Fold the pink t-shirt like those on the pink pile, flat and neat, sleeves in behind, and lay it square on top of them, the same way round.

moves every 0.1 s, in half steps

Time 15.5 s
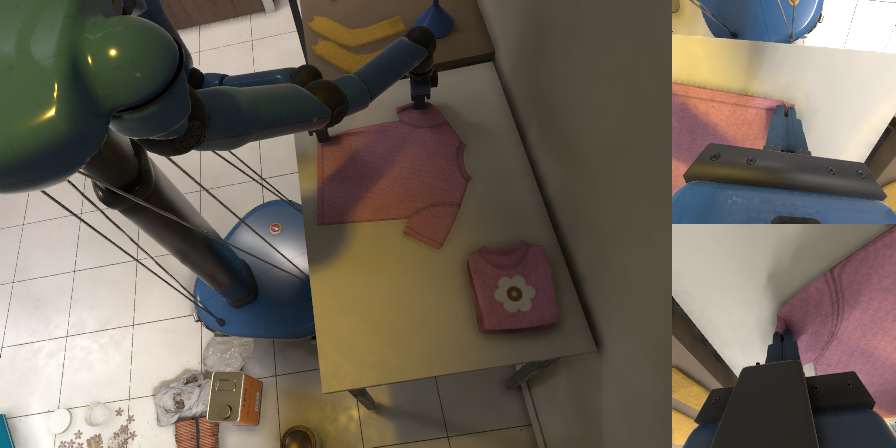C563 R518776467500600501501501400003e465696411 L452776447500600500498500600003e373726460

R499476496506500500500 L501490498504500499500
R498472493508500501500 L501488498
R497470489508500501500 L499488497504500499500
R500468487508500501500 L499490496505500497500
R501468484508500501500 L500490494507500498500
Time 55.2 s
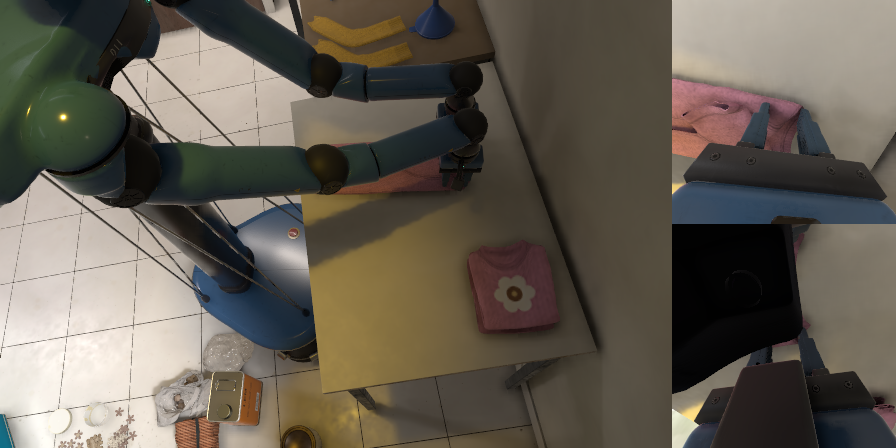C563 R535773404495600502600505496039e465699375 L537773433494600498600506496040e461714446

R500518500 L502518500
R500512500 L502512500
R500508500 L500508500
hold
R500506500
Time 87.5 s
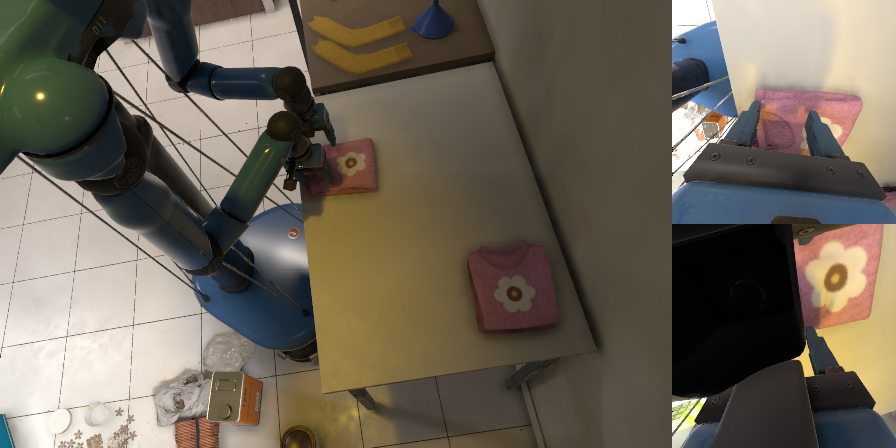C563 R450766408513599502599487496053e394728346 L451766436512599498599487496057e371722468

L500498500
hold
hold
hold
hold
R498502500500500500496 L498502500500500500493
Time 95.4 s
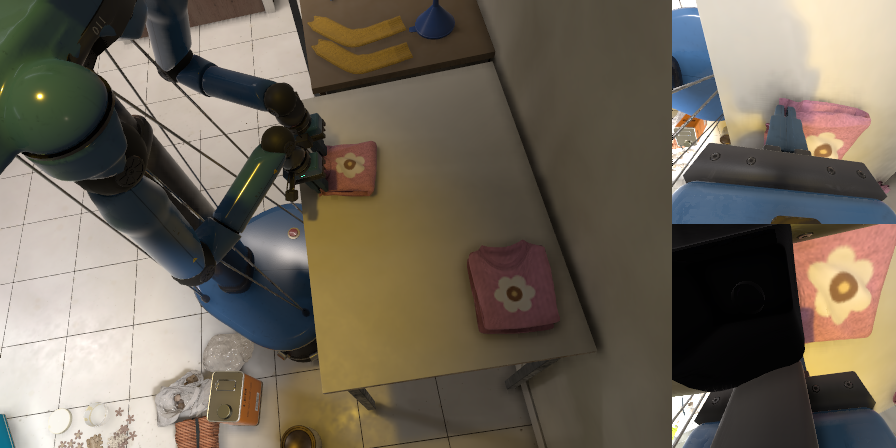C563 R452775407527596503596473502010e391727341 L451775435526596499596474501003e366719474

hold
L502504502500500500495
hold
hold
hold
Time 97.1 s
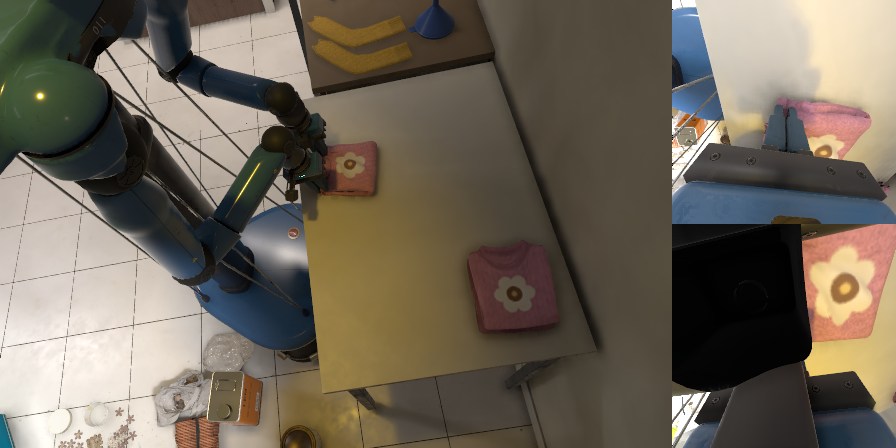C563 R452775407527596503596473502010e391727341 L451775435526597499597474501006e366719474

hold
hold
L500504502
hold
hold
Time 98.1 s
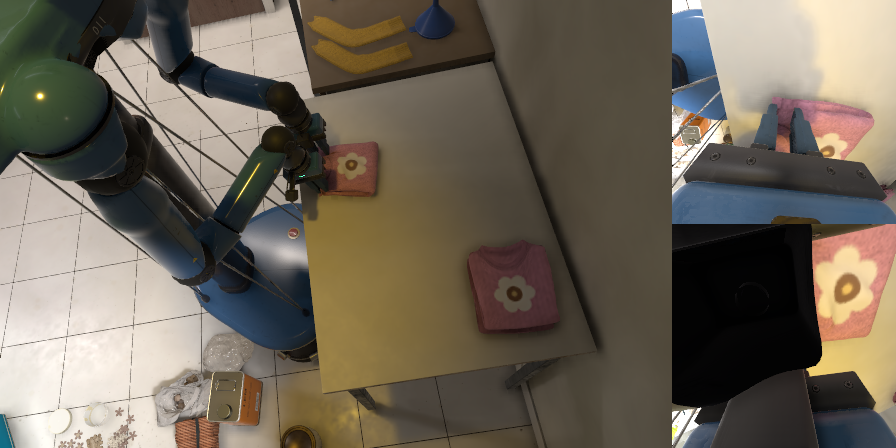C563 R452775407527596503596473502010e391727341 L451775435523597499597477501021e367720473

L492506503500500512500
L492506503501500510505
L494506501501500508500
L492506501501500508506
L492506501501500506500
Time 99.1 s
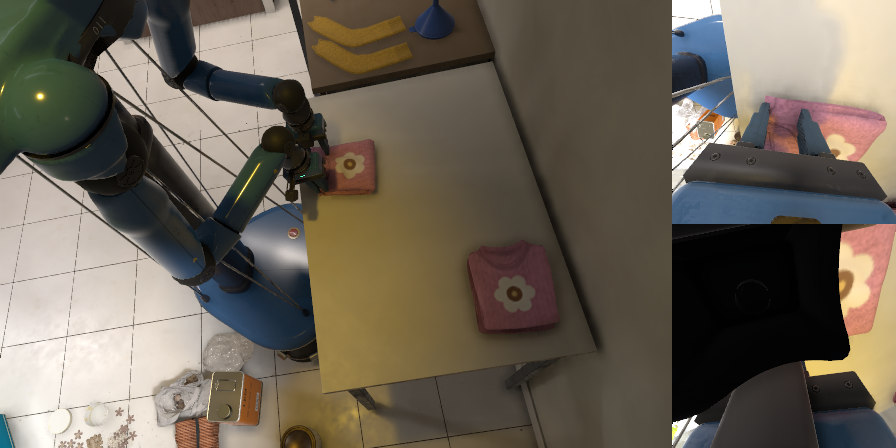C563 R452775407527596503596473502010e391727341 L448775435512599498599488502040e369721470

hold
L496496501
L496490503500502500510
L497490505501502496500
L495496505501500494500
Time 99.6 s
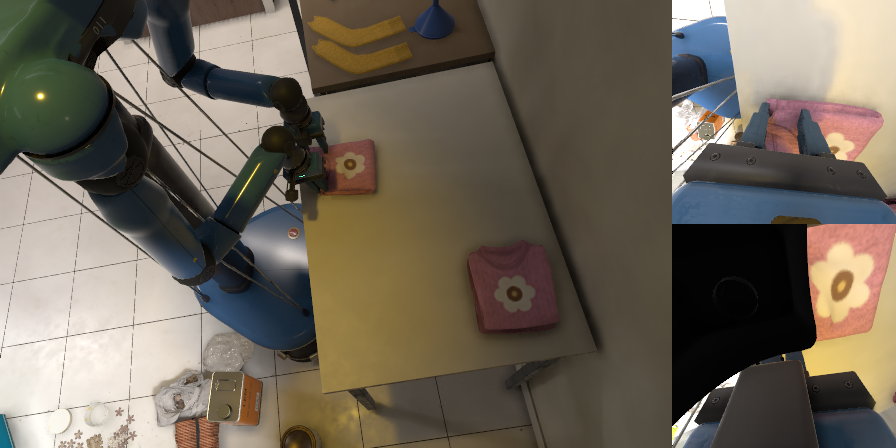C563 R452775407527596503596473502010e391727341 L447774436513599499599487501048e368721471

L496506503
L498512502
L502512502
L502510500
L500506500
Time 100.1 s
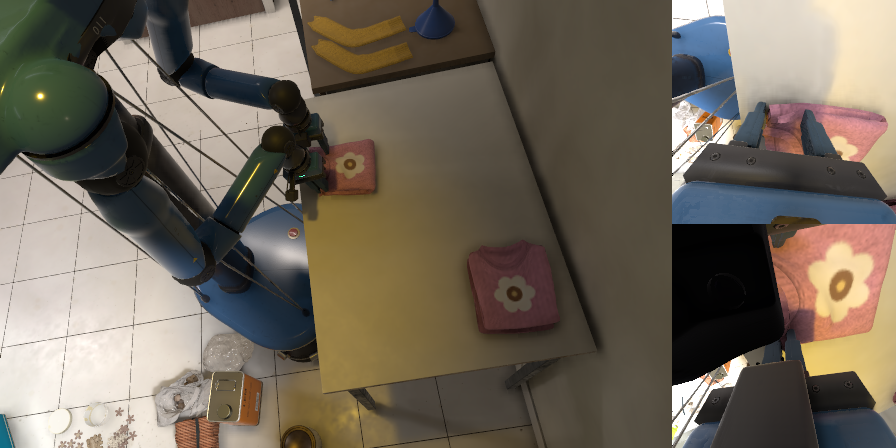C563 R452775407527596503596473502010e391727341 L447776436514599499599486501050e367720472

L500504500
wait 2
L504504499500500498493
L506504501499500496490
L508504501499500496500
L508504501499500496490
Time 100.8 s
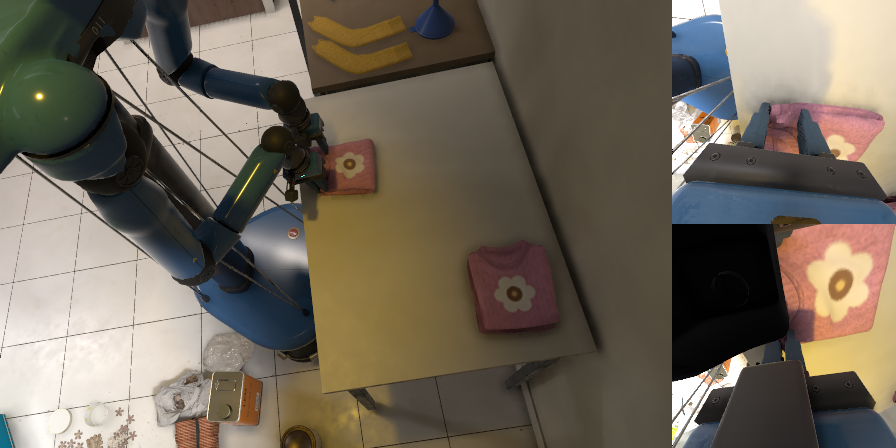C563 R452775407527596503596473502010e391727341 L448776436517599499599483501034e366720472

L508504501499500494500
L506502499501500494495
L506504499501500494500
L506504501499500494494
L506504501499500492500
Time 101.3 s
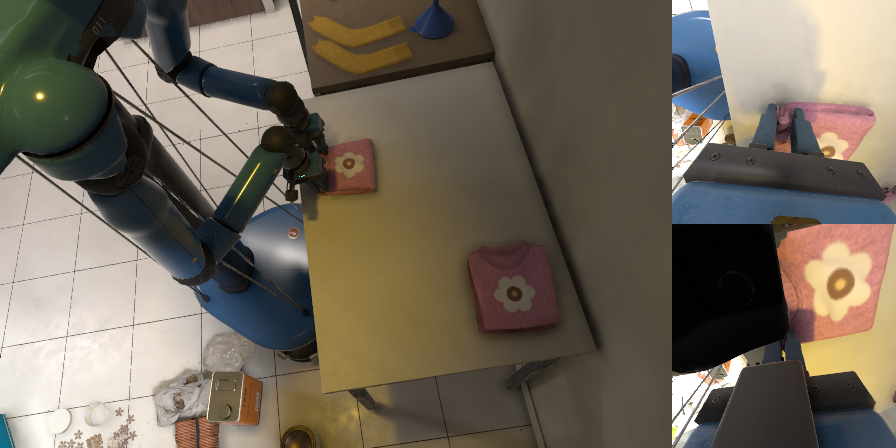C563 R452775407527596503596473502010e391727341 L449776436522598499598478502024e365719473

L506502501501500492495
L508504501500500488500
L506504501500500488495
L506502501500502488500
L508502501500500488494
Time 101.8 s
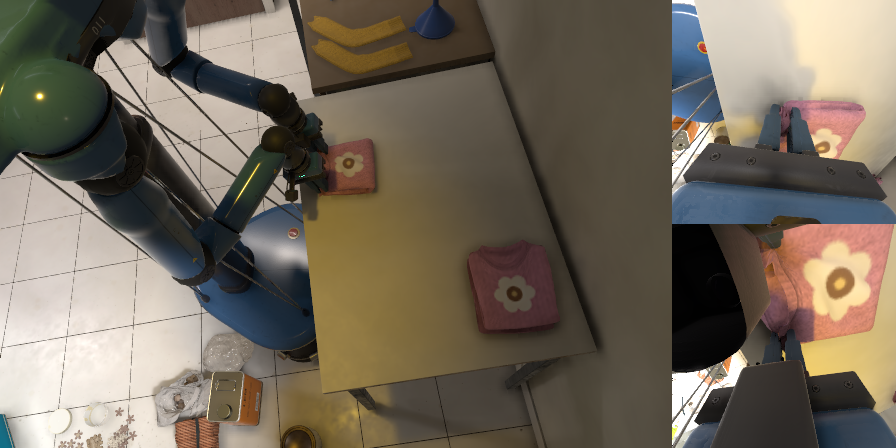C563 R452775407527596503596473502010e391727341 L451776436532595498595468501015e363717477

L506504501501500492500
L502504502
hold
L502504502500500500496
hold
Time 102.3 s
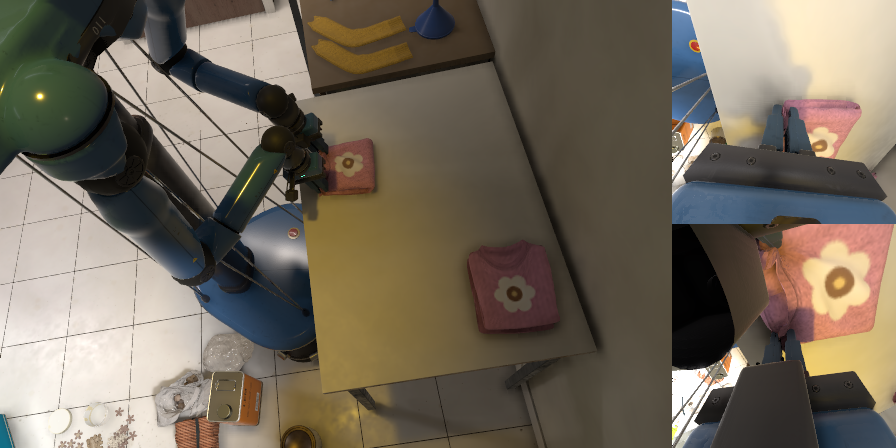C563 R452775407527596503596473502010e391727341 L452776436537593498593464501010e362716478

hold
L500504502502500502495
L500504502502500502495
hold
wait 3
R502502500 L502498502
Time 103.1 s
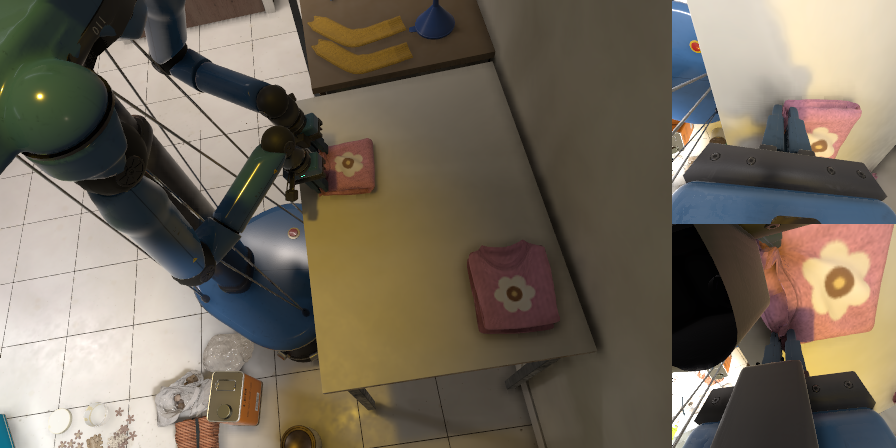C563 R452775407527596503596473502009e391727341 L452776436536593499593464501009e362716478

R504496499500502500500 L502492500
R506490499500502498500 L504488499
R508486501500500498500 L508484501
R512482500499500496500 L512480500
R516476500 L516476500500500498500
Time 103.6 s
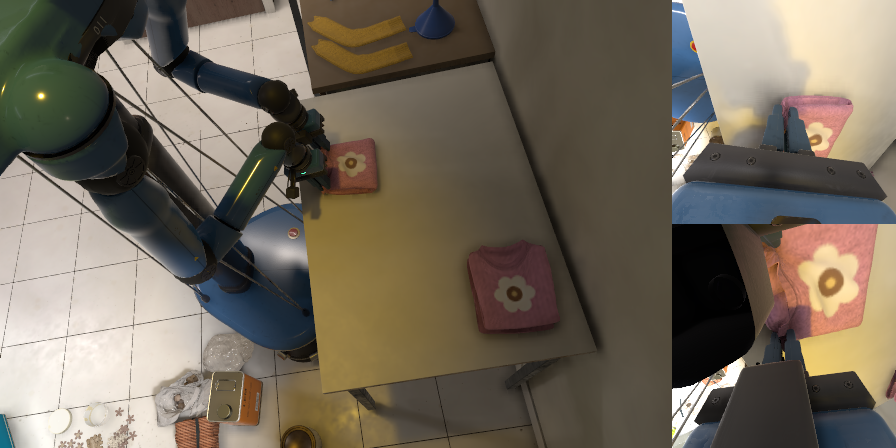C563 R454771407529596502596471502009e391727341 L454771436536593499593464501009e363717477

R522472501501500496500 L522472501
R528470500501500494500 L528468500500500498500
R530466500499500492500 L530466500501500496500
R533464501499500492500 L533464501
R535464501499500494500 L535464501499500496500
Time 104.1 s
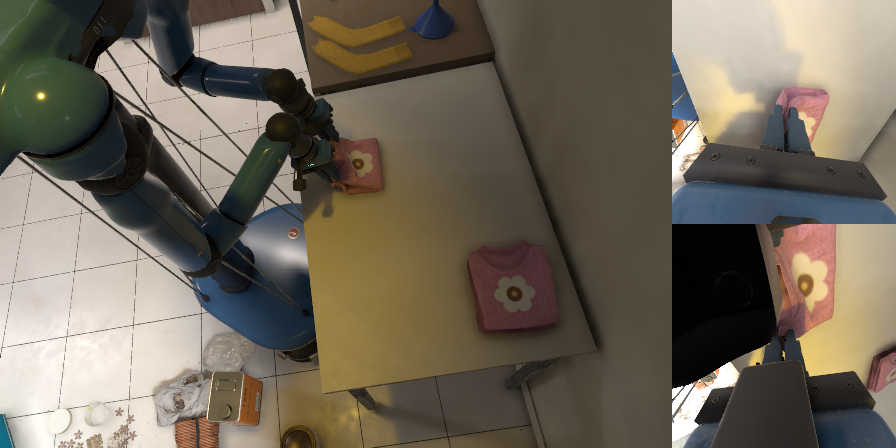C563 R462762407534594503594466502009e394728345 L462762436538592499592462501009e368720471

R535464501499500494500 L534464499499500496500
R532466499501500494500 L532466499501500496500
R532466499501500494500 L533466501
R533464501499500492500 L535464501499500496500
R535464501499502492500 L535464501
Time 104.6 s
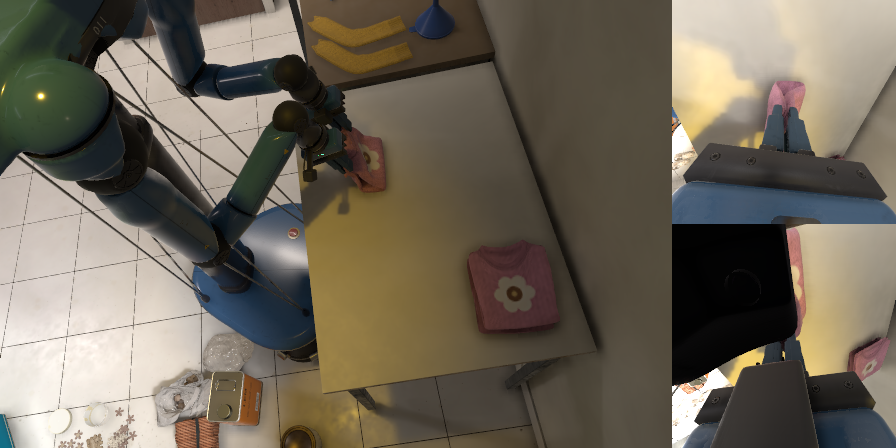C563 R472752408540592503592460502009e398728350 L471752437541591499591459502009e376724465

R535464501501500494500 L535464501501500496500
R535464501501500494500 L535464501501500494500
R534466499499500494500 L532464499
R530466500499500494500 L532466499499502496500
R528466498499502494500 L530466498501502496500
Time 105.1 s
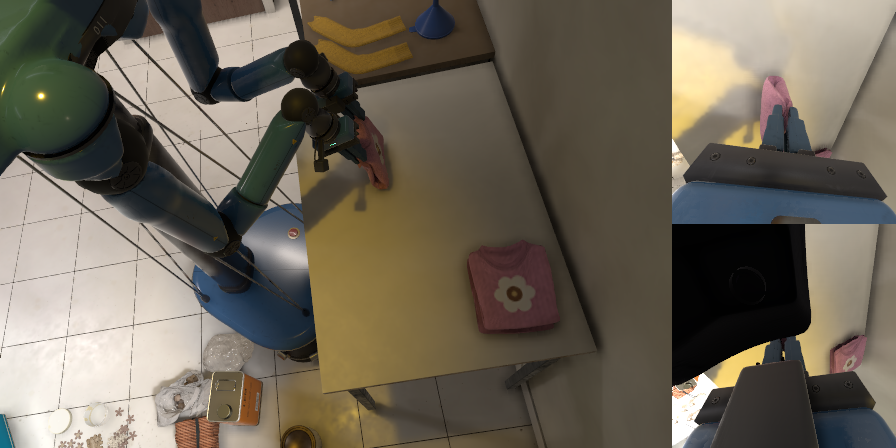C563 R481742408544590503590456502009e404727356 L481742437544590499590456501009e387727460

R526464498 L528466498501502496500
R522466499501504496500 L528466498501504496500
R522468497503506495500 L528468496501506496500
R521472495502506498500 L527472494501506496500
R523476495502508498500 L531476493501508496500
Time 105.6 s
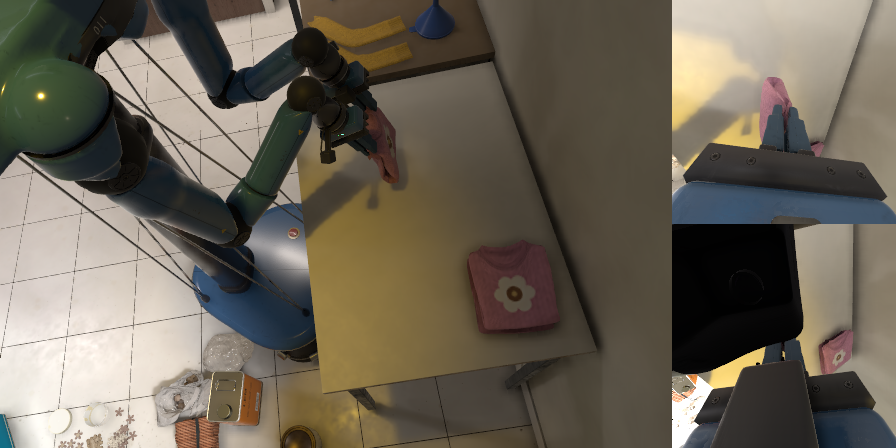C563 R487734407547588502588453497009e410726360 L488734436547589498588453497009e397728456

R525482492502512498500 L537480492502512498500
R527484490504514499500 L543484490504514499500
R528484486506518501500 L548486483506518499500
R528486484508520503500 L553486478506524497500
R528488482510524502500 L557486473506526497500
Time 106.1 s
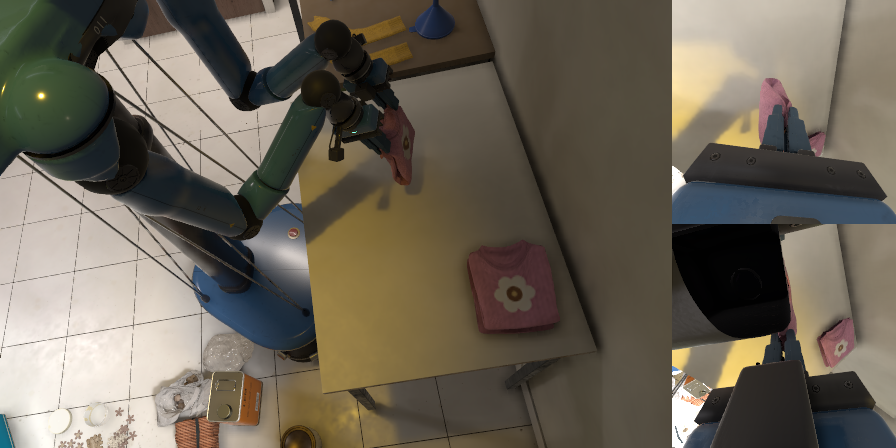C563 R495729403546589499587455480009e416724364 L502730431547588494586453479009e412727452

R529488479510528501500 L558488471506528497500
R529490479510528501500 L558490469506530497500
R527492480510528502500 L558490467506530497500
R526494482508528503500 L554494468505528495500
R526494482508526501500 L550496468505526495500
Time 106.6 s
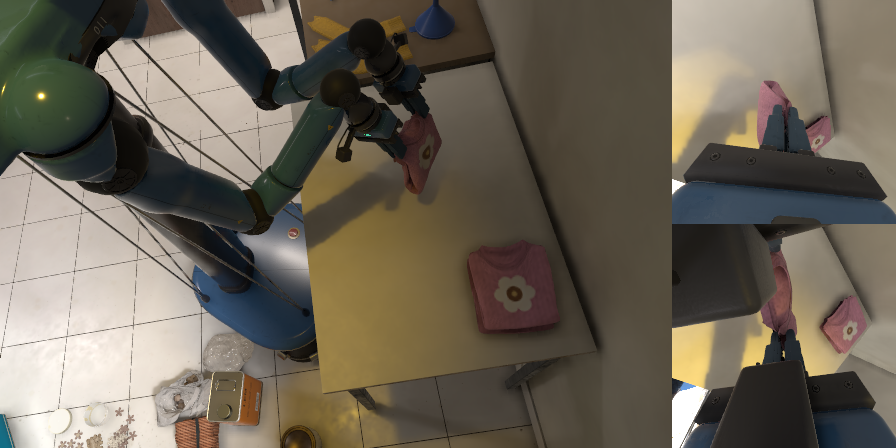C563 R503727398544590496579460453008e423722365 L518728423546588486576453455008e427723448

R526498482508526503500 L548496469505524495500
R526498484508526503500 L548498467506524497500
R526500484509526505500 L549500464506526497500
R528500482509526505500 L549498462506526497500
R530498481509528505500 L549498462506526497500
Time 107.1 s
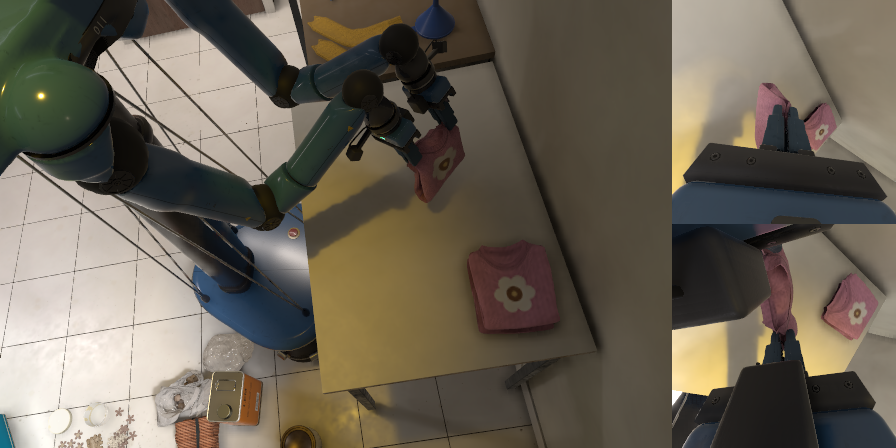C563 R511727393538592493565468432008e430719366 L532727413544588480562455435008e439718444

R530498481511528504500 L547498461506526497500
R528500484511528504500 L545498461508526497500
R528498484511526504500 L543498461508524497500
R526498484511524504500 L539498464506522497500
R522500487510522502500 L534498469506522497500
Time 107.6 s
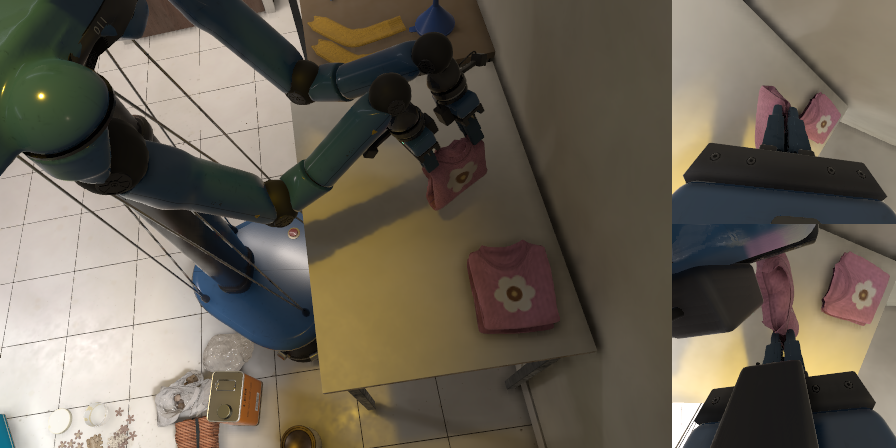C563 R519727388532595494547478415008e438715366 L544727402540589476544459420008e451710439

R521500489510518501500 L528498474506518497500
R517498491508514501500 L523498476504514497500
R511498494504512501500 L516500484504510497500
R506498497502508502500 L509500491502506498500
hold
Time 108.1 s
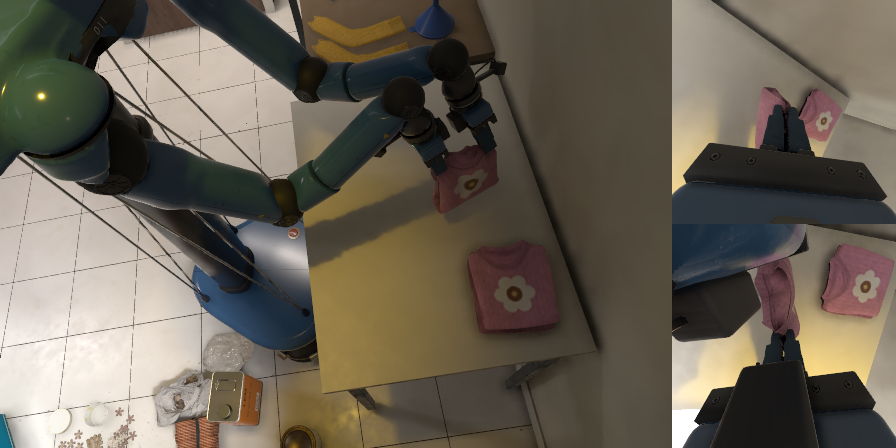C563 R523727387530595495538484409008e441714365 L549728398539589475535461415008e456705436

L500498500500502500500
hold
hold
hold
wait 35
B502499495
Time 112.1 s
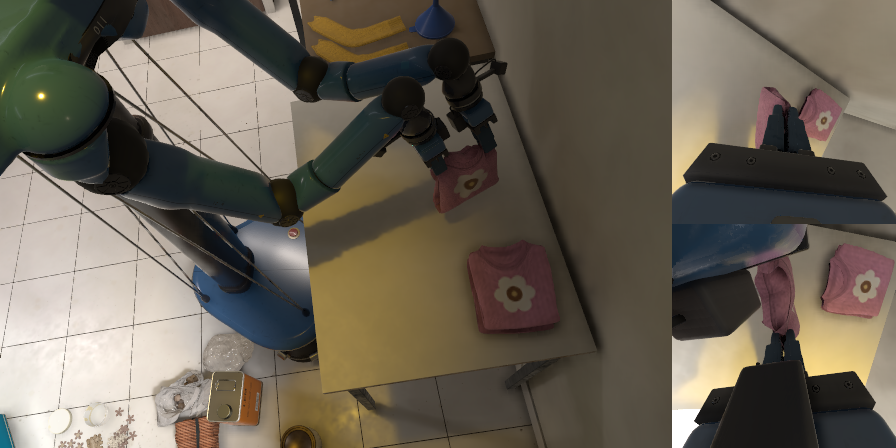C563 R523727387530595495538484409008e441714365 L549727398538589475535461415008e457705436

B508495483
R502500498 B515491466
R505502493502500500500 B520487452
B524484443
B526482439
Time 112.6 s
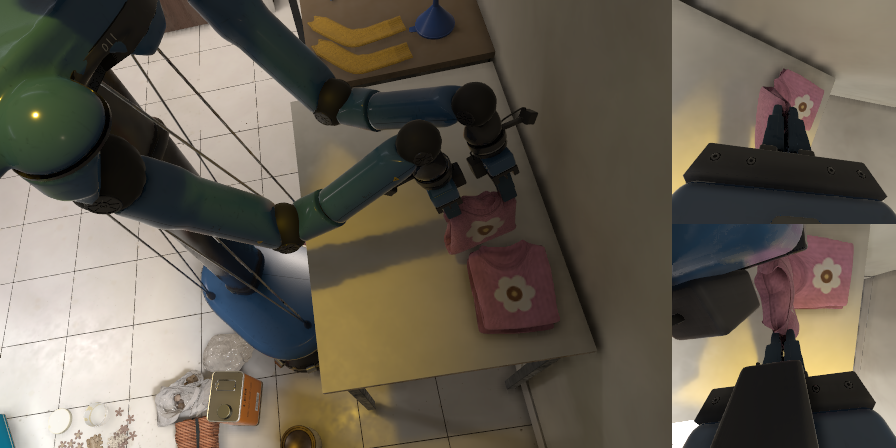C563 R527727361529595491525484404008e444714351 L555727368535589470523461411008e469705419

B526482440
B522485447
B517489458
B510493473
hold
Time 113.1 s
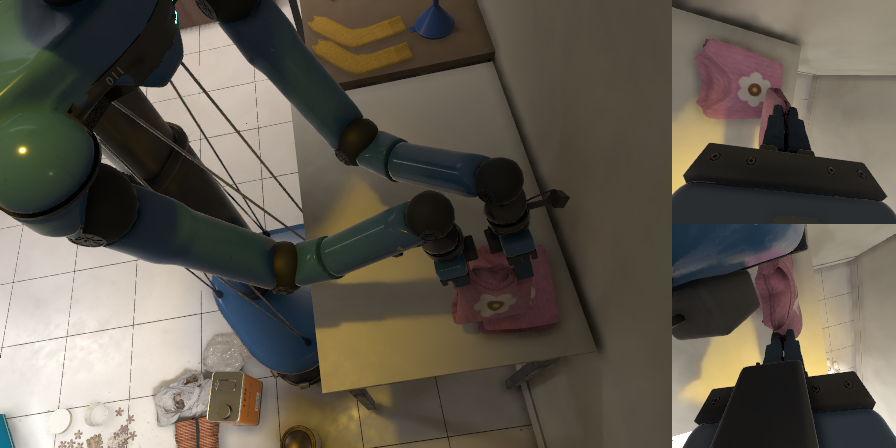C563 R528728324527595487507484401008e444714331 L556728326528589464506461408008e481705394

hold
hold
hold
hold
hold
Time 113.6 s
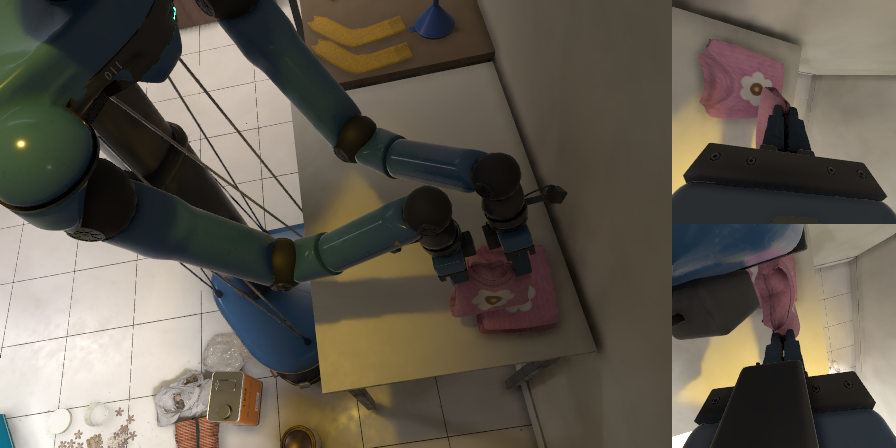C563 R527727326527595486507484402008e443714331 L556727328529589464506461408008e480705394

hold
hold
hold
hold
hold
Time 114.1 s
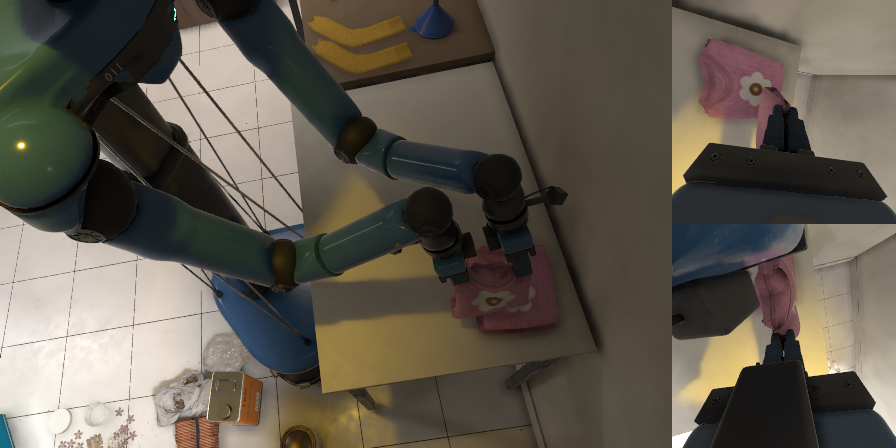C563 R527727326527595486507484402008e443714331 L556727328529589464506461408008e480705394

hold
R503500496 L503500496
R507500496503502501500 L507500496
R513502495 L512500494500502500500
R516502492 L518502491
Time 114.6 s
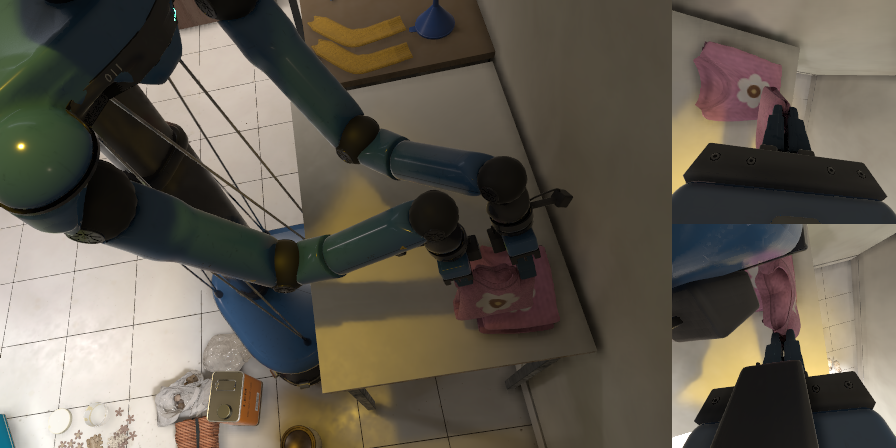C563 R529728325527596487506485401008e445713331 L558728326528589464506461408008e482704393

R521502489502502499500 L523502488500502500500
R526502489503504501500 L527502486502504499500
R528504488503504501500 L526504485
R529506487504502498500 L528504484
R527506486504502498500 L529504485500504500500
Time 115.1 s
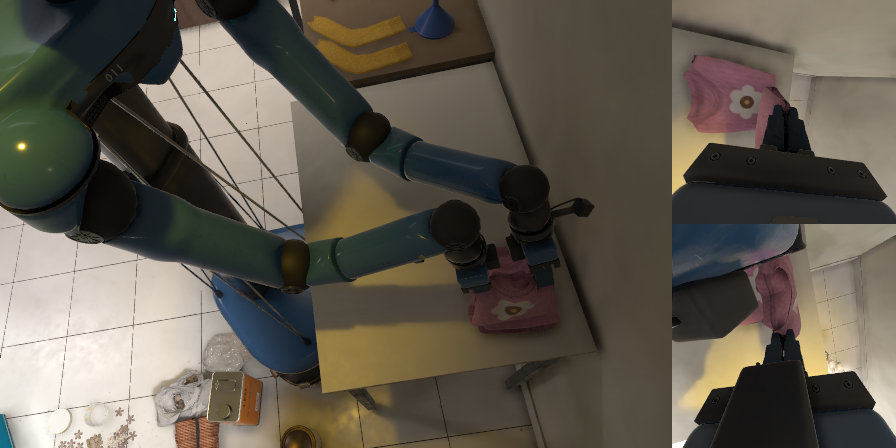C563 R537729321526596489504488401008e450709329 L566729322527589464504462408008e487698390

R525504487 L527504486
R524504490502502499500 L523506488
R521506492 L520506490501502497500
R515506495502502499500 L514506493
R510506497 L509506495500502500500
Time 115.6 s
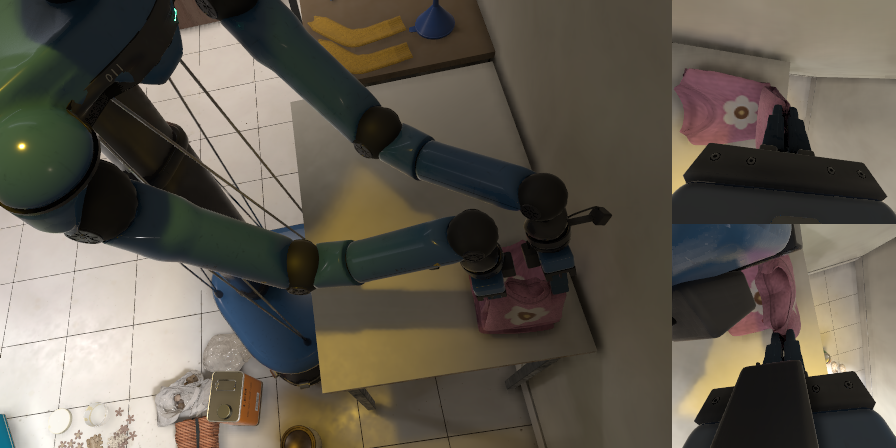C563 R543731319526596491503490401008e454706327 L572731320527590464502462407008e492691387

R505508497 L506508499
R503510501 L503508501
R501512502 L501512502
R499514503 L501516502
R499516503 L500516504
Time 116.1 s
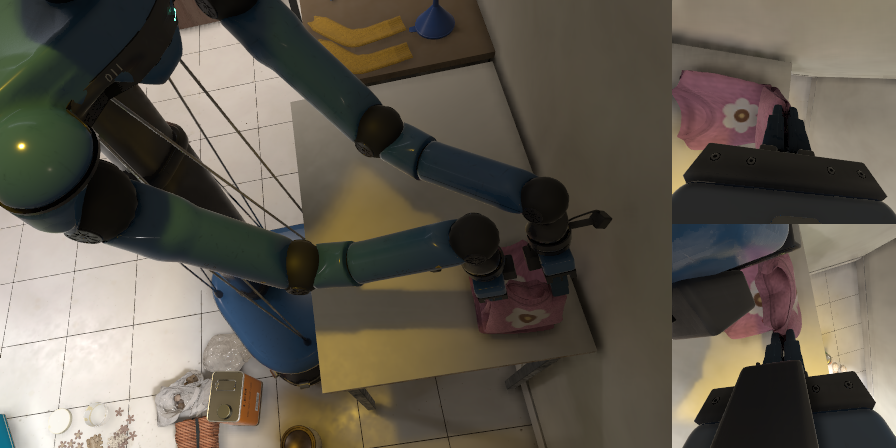C563 R544735319527596491503490401008e453706327 L572735320526590464502462407008e492691387

R500516504 L500514504
R502514508 L501514506
R502514513 L500514513
R500514518 L500514518
R499514521 L500514522
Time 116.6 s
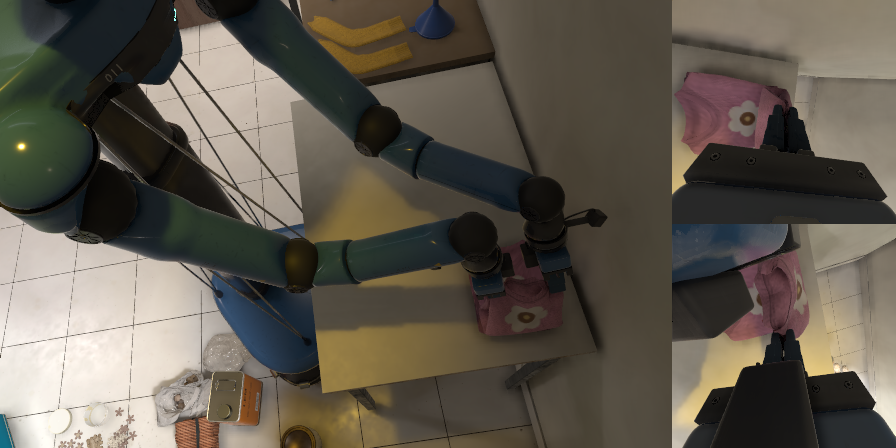C563 R544739322526596491502490401007e452707328 L573739322526590464502462407008e492693389

R500514522 L501514524
R500514522500498500500 L501516524500500500500
R500516522 L500518522
R501520524 L500518522499498498500
R499522525 L499522525
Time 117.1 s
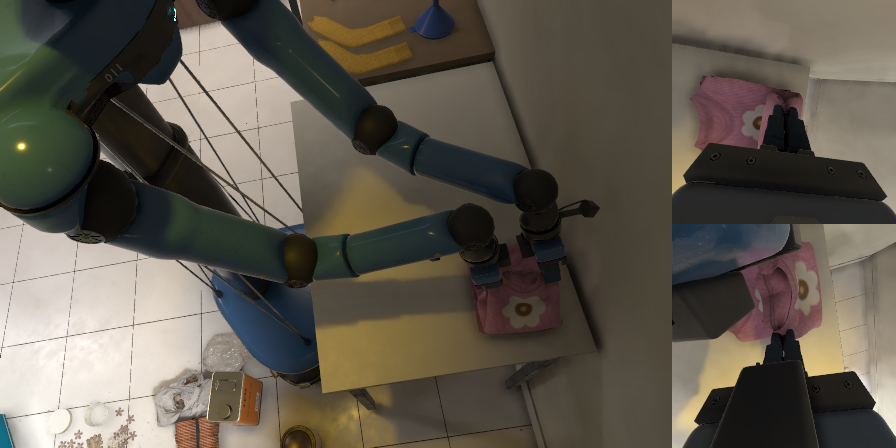C563 R544744328527596491504489401008e451708331 L573743329527589464503462408008e490697393

R498522523498500501500 L499522525
R500522522 L501522524500500500500
R500520522 L501522524
R499520521499498498500 L500522522
R501520520 L500520518502500499500
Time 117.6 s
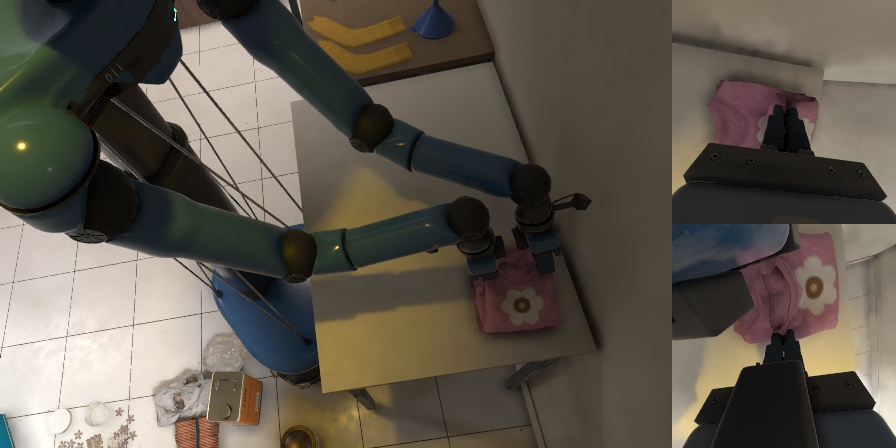C563 R544750335527596490505488401008e450709334 L573750336527589465504462408008e488701397

R500520518 L500518518
R501518515498500501500 L500518518500498500500
R500520513498498501500 L501520515
R500518513 L501522515
R500520513 L500520513
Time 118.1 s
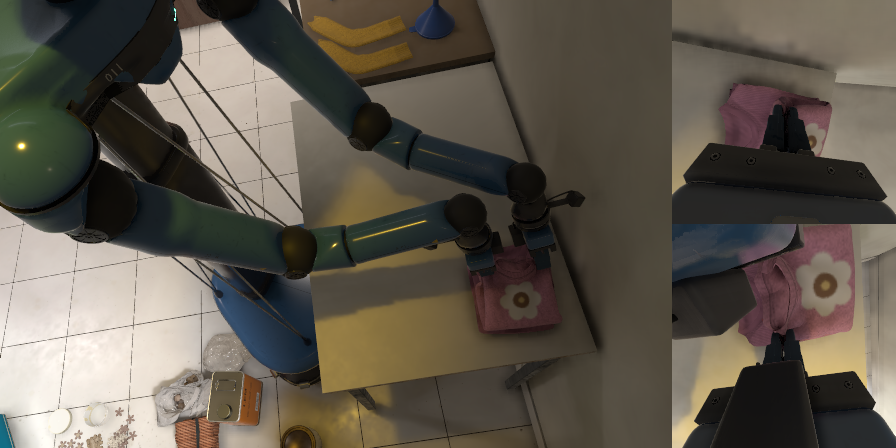C563 R544756339527596489506487401008e450709336 L573756341528590465506462407008e487703400

R501518511 L499518512
R500516509497500499500 L501516511
R500512509 L501514511500498500500
R501510506 L499508507
R500506504 L500506504
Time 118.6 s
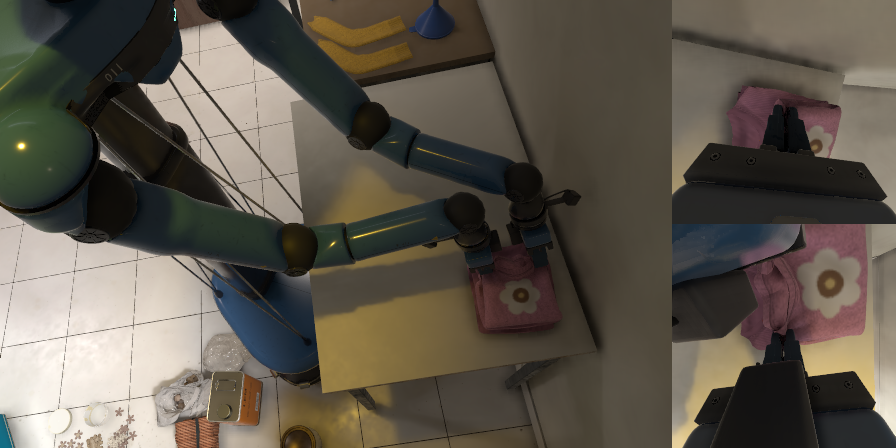C563 R545760341527596488506486401008e450709337 L573760343528590465506462408008e486704401

hold
hold
hold
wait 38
R499502503 L499502503
R500504504498500501500 L500504504
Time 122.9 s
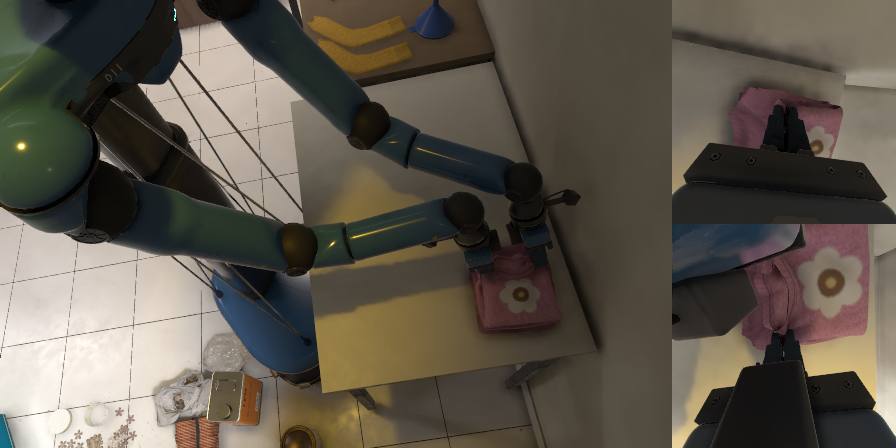C563 R545761342527596488506486401008e450709337 L573761344528590466507462408008e486705402

R499508507496500502500 L499508507
R500512509496500502500 L498512510500502500500
R500512509496500502500 L500512509501502502500
R499512507496500502500 L499512507
R499514507496500502500 L499512507501502502500
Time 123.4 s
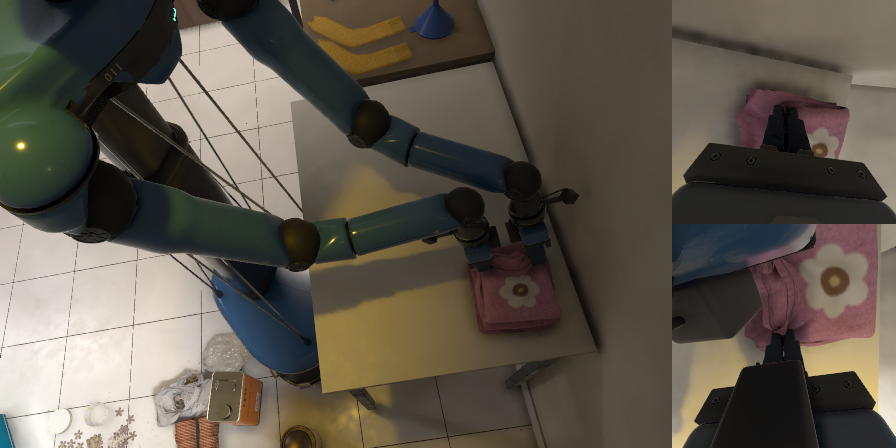C563 R545763344525596485507482402008e451708339 L573764346527590465506463407008e487705402

R498514505496500502500 L499514507
R498516505495502503500 L501514506502502504500
R500518504495502503500 L501518506
R500520504496500502500 L499520507505502504500
R499524503496500502500 L499522507505502504500
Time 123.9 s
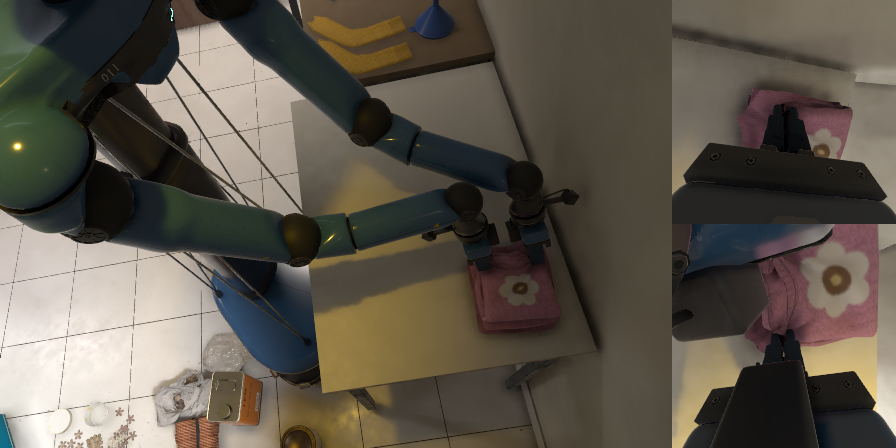C563 R545765345525594479506477403008e452706341 L573765346525590465506462408008e488703402

R499526503 L501526506505502504500
R499528503499500503500 L501528506507502505500
R499530503 L499530507
R499532503 L499532507
L500530504505500504500
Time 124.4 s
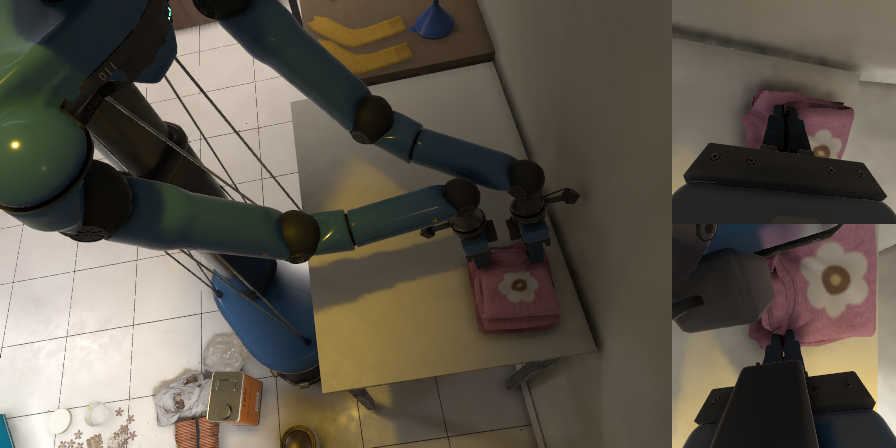C563 R544765347526594478506475403008e452706342 L573765348523591466506464407008e490702402

R502532495501500506500 L502530499
hold
hold
hold
hold
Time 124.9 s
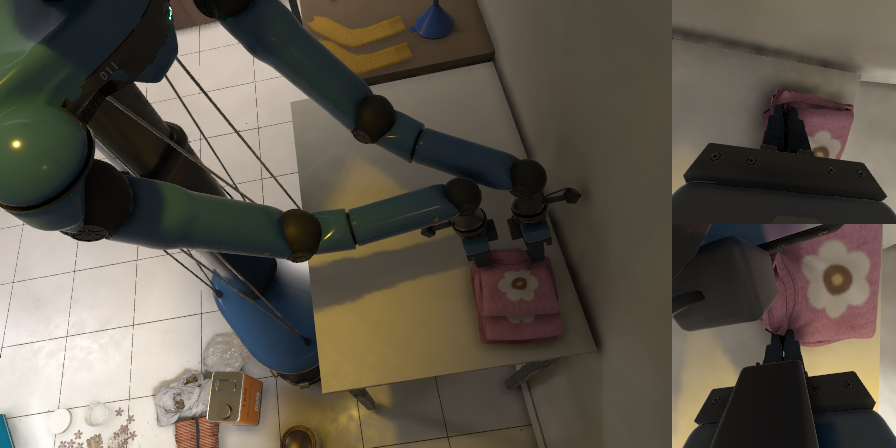C563 R545766347525594478506476403007e453706342 L574765348523591466506464407008e490701402

R501528488499500503500
hold
R501522488
hold
hold
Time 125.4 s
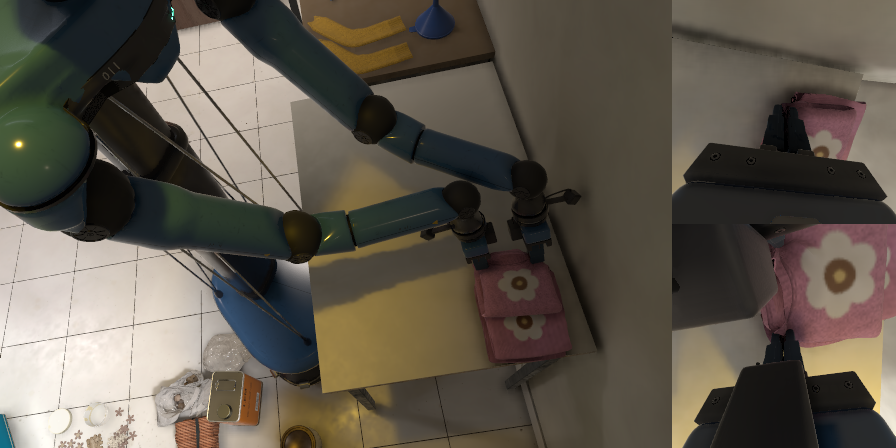C563 R544768346525594478506476403007e452706342 L573766348522592466506464407008e490702402

hold
hold
hold
hold
hold
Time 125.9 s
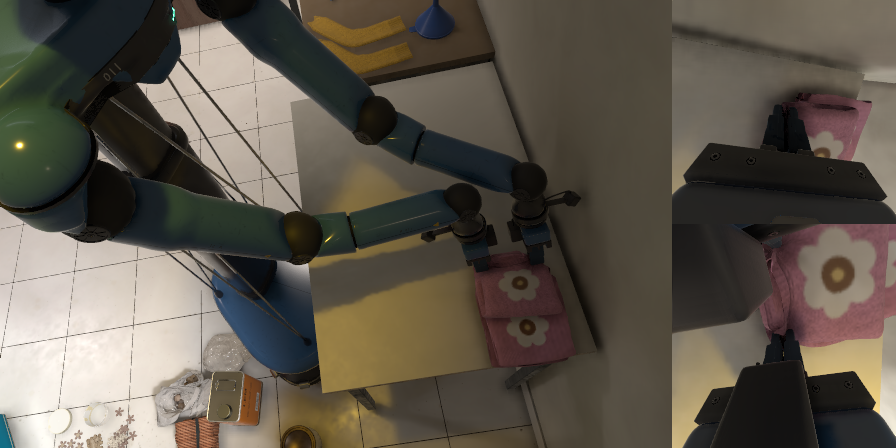C563 R544769345524594478506476403007e452706341 L574767347522592466506464407008e490702402

hold
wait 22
R502500499 L498514501
R503492501 L497506504
R502484504 L496496506
R501482506502500499500 L498490505
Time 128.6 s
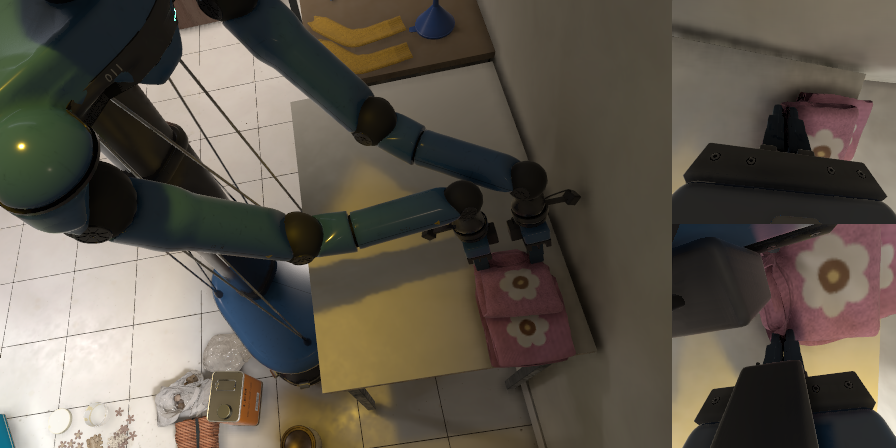C563 R545766346524594478506476403007e452706342 L573766348521592467507465407008e489702402

R498484505504500498508 L499488503502500499510
R498488505505498497500 L499488503501500497507
R500492504506498499515 L498492505501500497514
R500494504504500500500 L499494507
R501494506504502500508 L501494506500500500508
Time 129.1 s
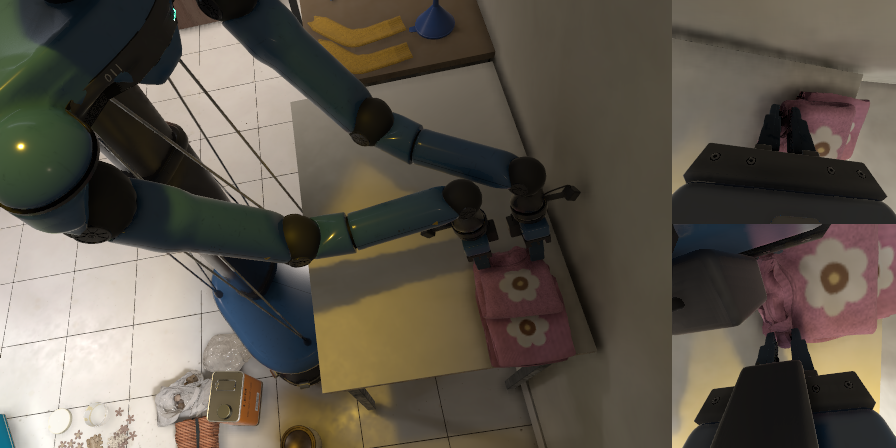C563 R544764347525595483507480402026e451707341 L573764349523592468506466406015e488704403

R499492507504500500500 L501492506
R500488504504500500500 L500488504
R498482505504500500500 L497482504
R498474505504500500500 L496474506
R496470506504500498500 L496468506503498496500
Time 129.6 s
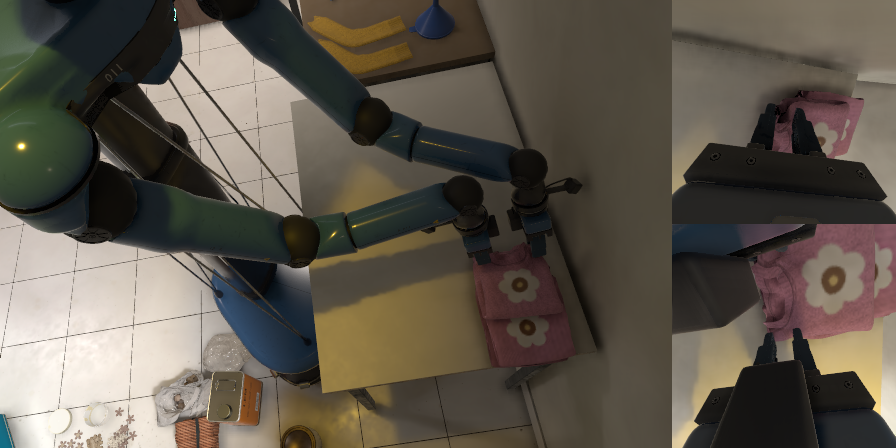C563 R544759349526596487507485401026e451707341 L573759351523592468507466406026e487705404

R497466508505500497500 L498466505504498495500
R498468505 L497468504504500498500
R500472500504500500500 L498472501504500500500
R501478497504500500500 L500478496504500500500
R500484496504500500500 L502484495504500500500
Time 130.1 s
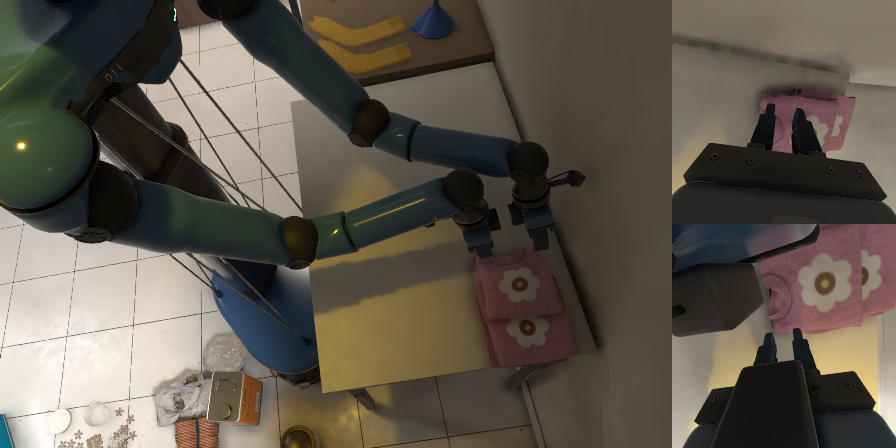C563 R544751349527596491507489401026e451708340 L573751351525593472507470405026e487705403

R500492496 L501492497
hold
hold
L500498500
hold
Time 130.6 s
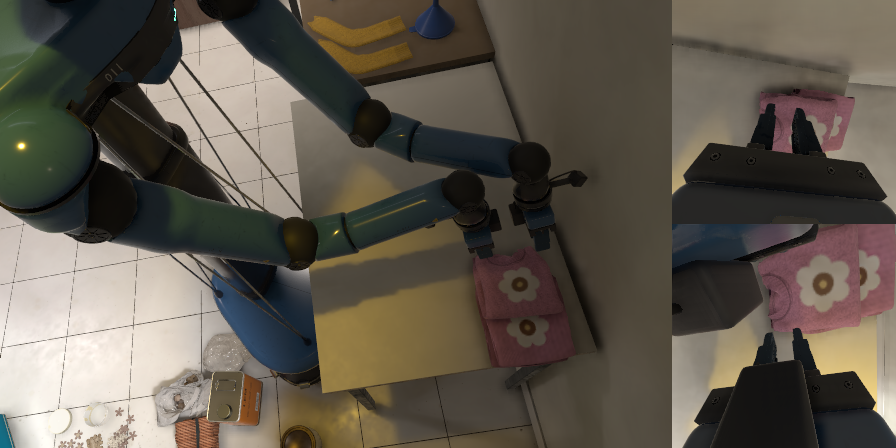C563 R544750349527596492507490401026e451708340 L573750351525593473507471405026e487704403

hold
hold
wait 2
R500498500e500508500 Le502506499
Re503516501 Le502514499
Re504520500 L500498500e504520498
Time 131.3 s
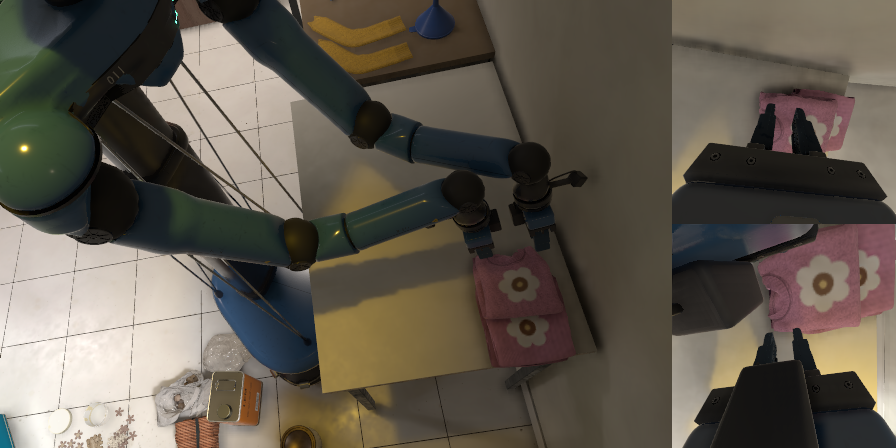C563 R544750349527596492506490401026e451709340 L573750351525593473507470405026e487706403

Re505524502 Le505524497
Re507528501 Le505528497
Re507530501 Le507530496
Re510530502 Le507530496
Re510530502 Le509530495
